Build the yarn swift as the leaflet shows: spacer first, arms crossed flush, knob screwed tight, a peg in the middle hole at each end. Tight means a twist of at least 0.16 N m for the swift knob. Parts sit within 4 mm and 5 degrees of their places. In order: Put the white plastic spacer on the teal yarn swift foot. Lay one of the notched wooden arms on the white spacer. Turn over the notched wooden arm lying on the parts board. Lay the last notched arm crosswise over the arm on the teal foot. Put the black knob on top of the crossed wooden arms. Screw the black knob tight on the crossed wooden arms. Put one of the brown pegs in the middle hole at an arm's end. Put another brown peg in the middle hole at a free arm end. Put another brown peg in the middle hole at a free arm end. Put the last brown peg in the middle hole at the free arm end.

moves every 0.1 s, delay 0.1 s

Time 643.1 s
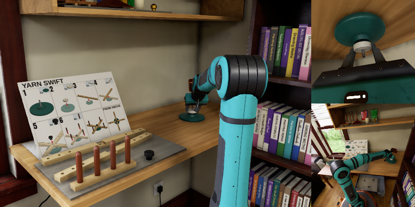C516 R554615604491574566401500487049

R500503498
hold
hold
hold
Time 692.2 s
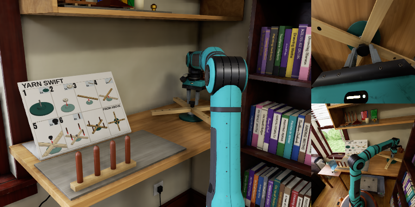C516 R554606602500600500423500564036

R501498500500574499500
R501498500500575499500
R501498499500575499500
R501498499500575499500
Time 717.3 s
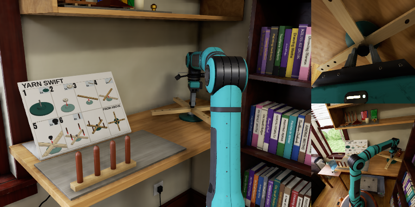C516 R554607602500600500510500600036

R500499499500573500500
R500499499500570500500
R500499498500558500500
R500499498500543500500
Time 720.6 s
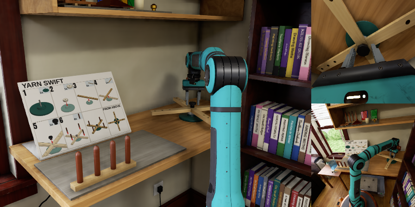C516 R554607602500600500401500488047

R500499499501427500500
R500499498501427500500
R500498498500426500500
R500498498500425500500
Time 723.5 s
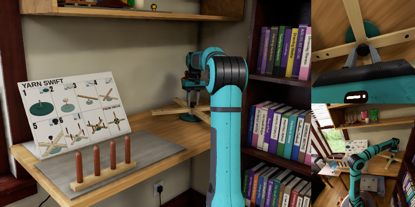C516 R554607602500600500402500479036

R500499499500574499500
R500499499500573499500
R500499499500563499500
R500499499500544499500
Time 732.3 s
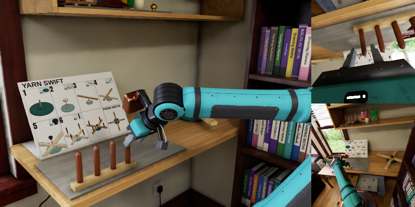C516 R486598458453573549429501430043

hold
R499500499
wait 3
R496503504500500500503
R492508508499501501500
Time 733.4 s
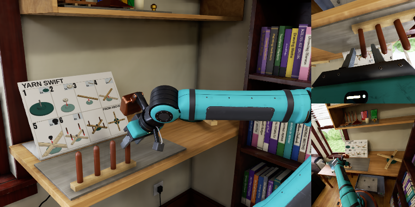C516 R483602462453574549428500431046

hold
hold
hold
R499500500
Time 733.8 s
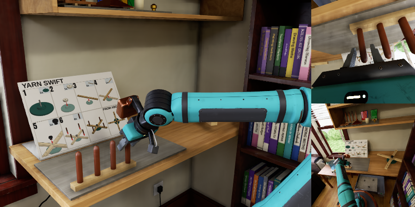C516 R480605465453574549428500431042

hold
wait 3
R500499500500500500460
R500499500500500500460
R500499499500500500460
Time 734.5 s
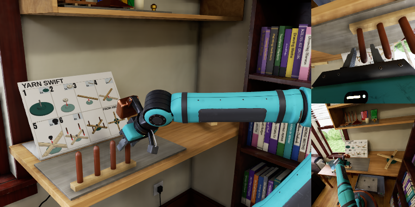C516 R480605465453574549428500431041

hold
hold
hold
R500494500
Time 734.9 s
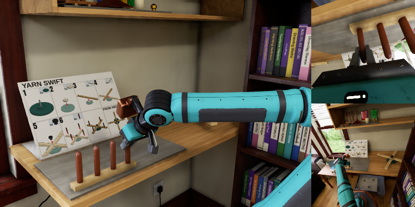C516 R480605465453574549428500431017

R500485500
R502474503
R507463509500501500500
R515461520500503500500
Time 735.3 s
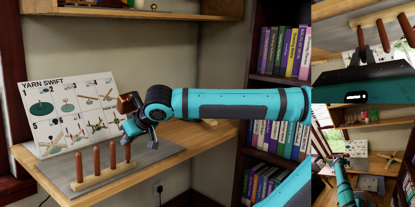C516 R480600465453574549428500431017

R524465531501505500500
R530472539501507500500
R533478543501508500500
R534481545501509500500
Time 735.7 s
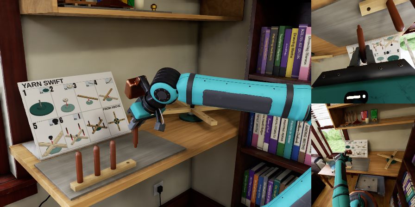C516 R487589475455574551424500435017

R534483545501509500500
R535484546501510499500
R535486546501510499500
R535488546501510499500
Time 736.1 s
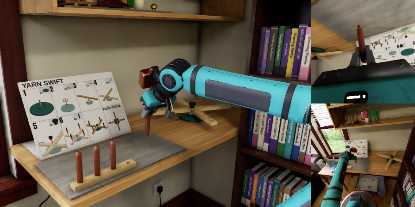C516 R498584489460574555419499442017

R536489547501511499500
R537489549501512500500
R539491552500513499500
R542492555500514499500
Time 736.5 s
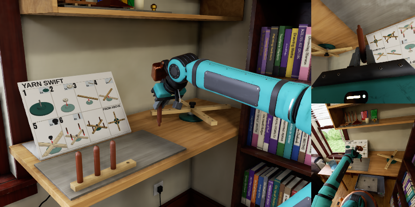C516 R509580504467573559413500451017

R547493560500516499500
R551495565501518499500
R555497570501520499500
R558499573501521499500
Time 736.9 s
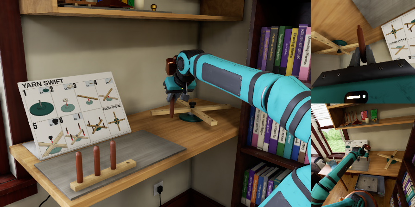C516 R523578523477574564406500467017

R560500575500522499500
R560500575500522499500
R560500575500522499500
R560501574501522499500
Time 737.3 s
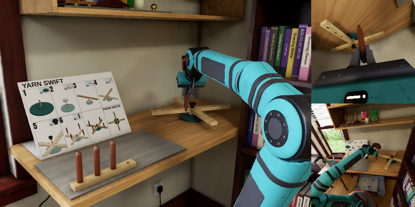C516 R540578547492574567401500489017

R560501574501522499500
R560502573501521499500
R560503573501520499500
R559504573501518499500
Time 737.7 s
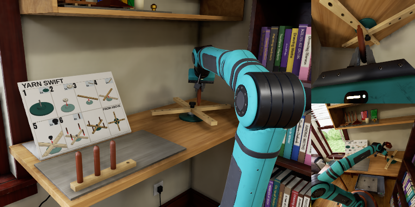C516 R559578570508574567401500512017

R559505573500517499500
R558505573500516499500
R558507573500515499500
R556509571501514499500
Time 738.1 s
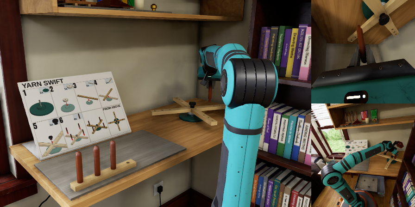C516 R577580594520574564404500529017

R552514566501512499500
R544519556501510499500
R531524539501507499500
R517525522
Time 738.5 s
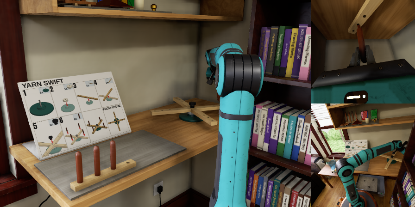C516 R592585614528574561409501541017

R507518509
hold
hold
R500501499
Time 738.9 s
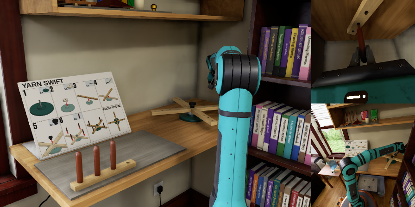C516 R595591618530574561410501543017

hold
hold
hold
R500498498
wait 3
R501499499
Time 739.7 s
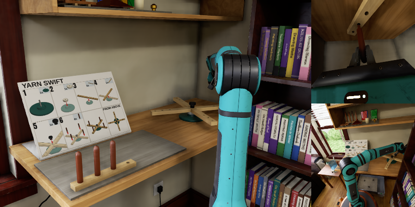C516 R595591618530574561410501543017

R501500500501500501500
R501502500
R500504499
R500505499
R500505499
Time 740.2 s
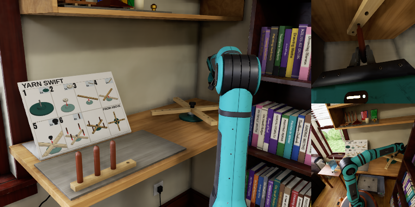C516 R595592619529574561410500544017

R500504499
R500505498
R500505498
R500505498
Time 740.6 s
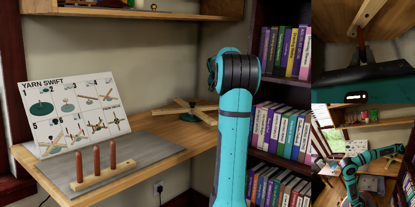C516 R595594619529573561410500543017

R500505499
R500504499
hold
hold
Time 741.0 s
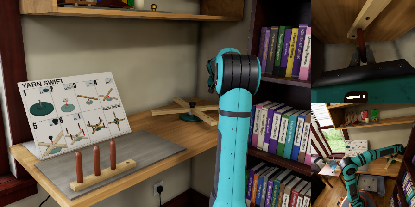C516 R595596619529573561410500544017

R500499498
hold
hold
R500498499500500500525
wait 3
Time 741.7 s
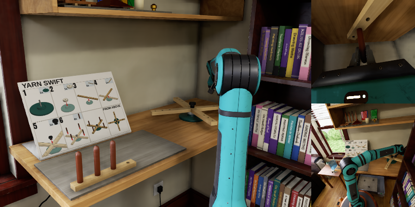C516 R595596619529574561410500544017

hold
hold
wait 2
R496492492
R492486483
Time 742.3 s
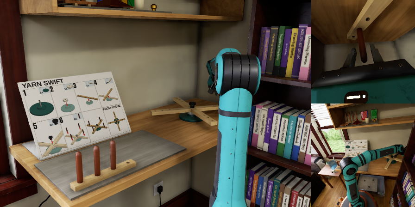C516 R595596619529574561410500544042

R483477469500498500500
R476473456500497500500
R466475445500493500500
R459481437500490500500
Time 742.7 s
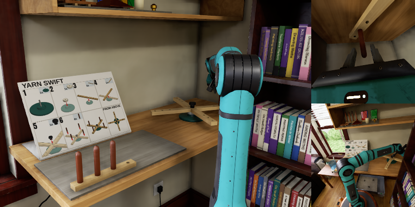C516 R592591612529574561409500542042

R454487433500487500500
R452490430500486500500
R450492429500485500500
R449493428499484500500
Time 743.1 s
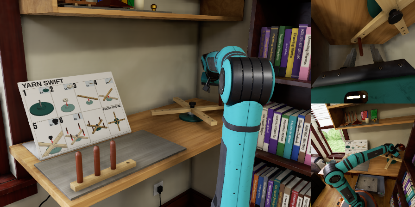C516 R578586591522573565405500531042

R448494427499482500500
R448495427499481501500
R448496427499480501500
R448496427500479501500
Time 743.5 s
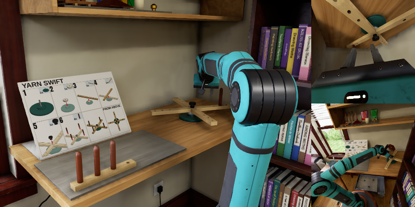C516 R563585569510573567401501513042

R448498427499477501500
R448499426499476501500
R448499426499475500500
R448499426499475500500
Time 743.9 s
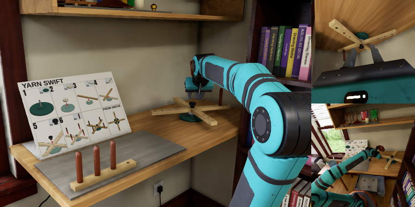C516 R547584546494573568400501490042

R448499426500475501500
R448499426499475501500
R450500428499476501500
R451501430499477501500
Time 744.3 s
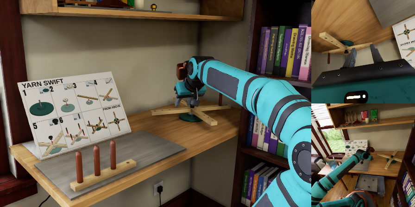C516 R531584522477573564407502464042

R456502436499480501500
R460502442499482501500
R463503447499484500500
R466504452499485500500
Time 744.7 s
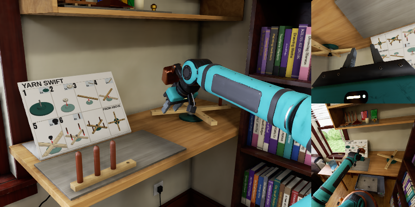C516 R517584501464573557417502445042

R468504455499487500500
R470505458499488501500
R471505459499489501500
R472506460499490501500
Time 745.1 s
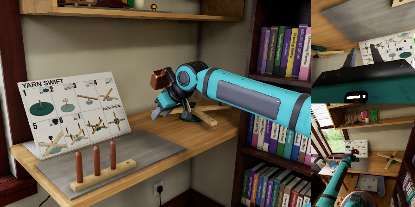C516 R507586486456574551426502433042

R472507461499490500500
R472507461499491500500
R472507461499491500500
R471508461499491500500
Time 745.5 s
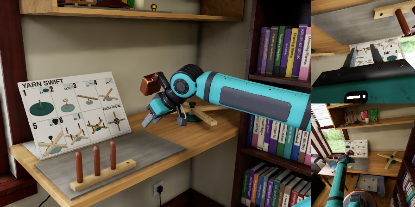C516 R499588473451574546433502426042

R471509461499492500500
R471510460499492500500
R468512458499491500500
R463516456499490500500
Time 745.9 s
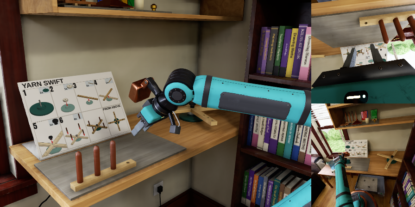C516 R491591461447574542439502420042

R462518463499492500500
R465519477
R474515490
R485510497
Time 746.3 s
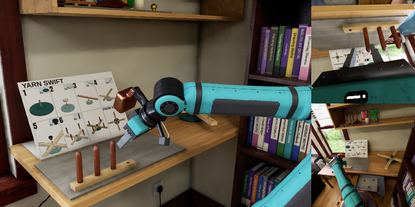C516 R480596450444574537446502416042

hold
R498501499
hold
hold
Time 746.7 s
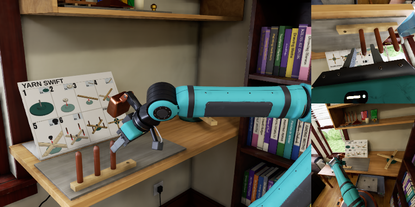C516 R476598449444574536447501415042

hold
hold
hold
R499500500
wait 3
R495504502
R491508505500500501500
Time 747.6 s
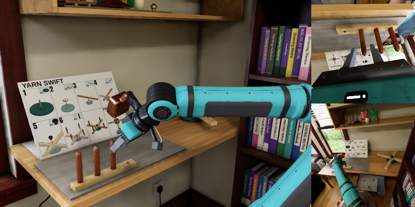C516 R476598449444574536447501415042

R486513509
R484515511
R484514510
R486511509
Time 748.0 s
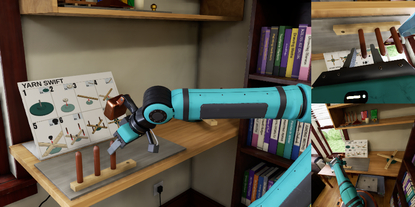C516 R473602451443574536447500415042

R490507505
hold
hold
hold
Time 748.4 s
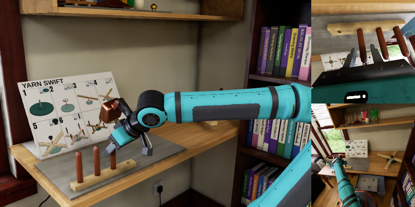C516 R469605454443574536447500415042

hold
R500500500500501500460
R500500500500501500460
R500500500500500500461
R500499499
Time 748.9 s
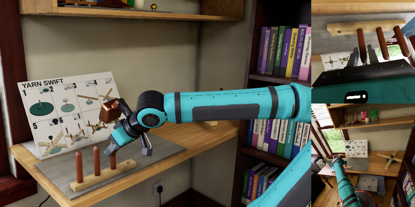C516 R469605454443574536447500415017

hold
hold
R500494499
R500486499
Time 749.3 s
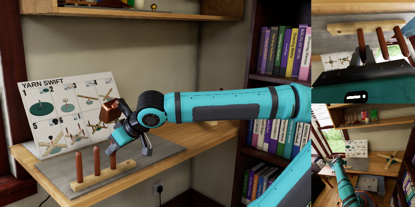C516 R469605454443574536447500415017

R501474503
R503462509500501500500
R507458521500502500500
R512461535500504500500
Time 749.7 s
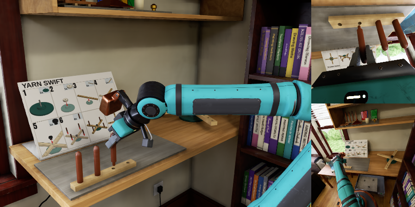C516 R470597455443574536447500415017

R516467547501505500500
R518473554501505500500
R518477556501506500500
R519481558501506500500
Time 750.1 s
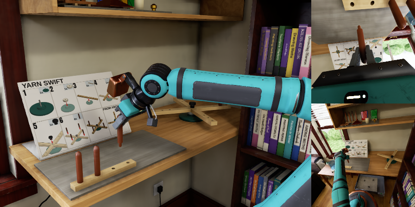C516 R474587469445574538443500418017

R520483560501507500500
R521485562501507500500
R521487564501508500500
R523489568501509499500
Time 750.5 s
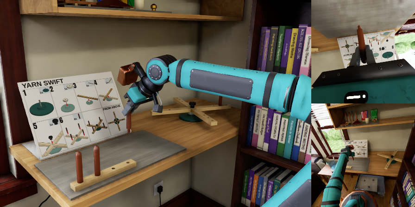C516 R480581488447574541438499422017

R525492573501510499500
R527494579501511499500
R528497584501512499500
R530498587501513499500
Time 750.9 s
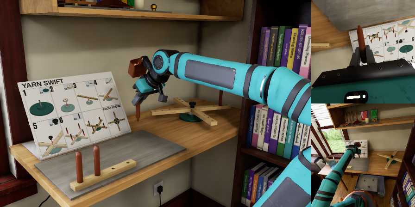C516 R487579511452574547430500428017

R530500588501513499500
R531501588501513500500
R531503588501512500500
R531504588501511500500
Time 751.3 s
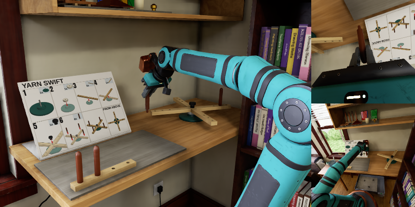C516 R496578539458574553421500438017

R531505588501511499500
R531507588501510499500
R530509586501509499500
R529514581501508499500
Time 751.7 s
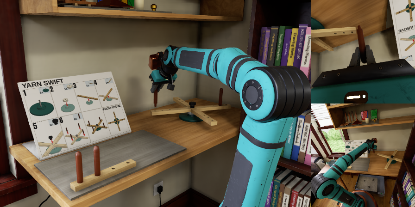C516 R505580566465574557415500447017

R525519572501507500500
R519525552
R511528531
R505522513
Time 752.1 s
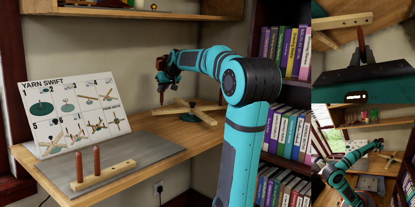C516 R512586588469574559412500453017

hold
R500505500
hold
hold
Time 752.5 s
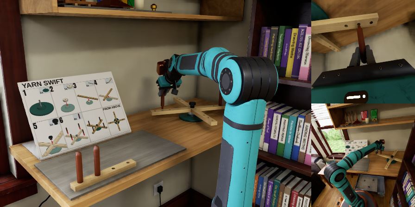C516 R513591591469574560412501453017

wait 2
R500499499499500500500
R501501499
R501503499
R501504499
